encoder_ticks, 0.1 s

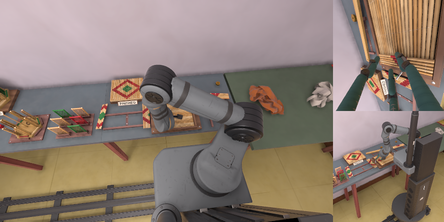R joints 40 -109 64 128 -136 50 59, 456 142 56, 61 0 -79, -66 -55 -51, 55. Torso joints 786. Base. Head -6 61. Camera 5 161 867, 48 -5 -87, -11 -99 0
2502,812,2773,3502,496,2618,2723,55,786,0,0,2048,1977,2741

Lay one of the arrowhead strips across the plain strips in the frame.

2514,808,2768,3510,483,2623,2727,55,786,0,0,2048,1977,2741
